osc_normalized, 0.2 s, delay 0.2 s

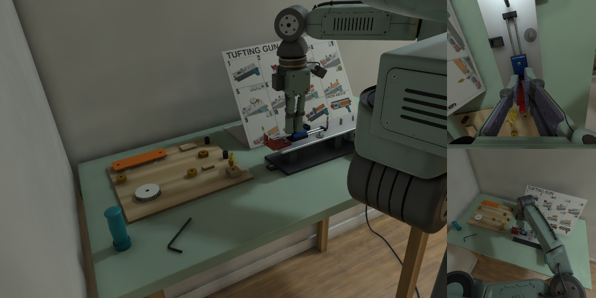R 604 -184 112, 0 0 -100, -93 36 0, 8. Base. Camera 58 382 457, 75 -48 -46, -58 -81 -9

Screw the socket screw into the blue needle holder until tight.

[0.005, -0.018, 0.000, 0.000, -0.001, -0.652, 1.00, 0.000, 0.000, 0.000]
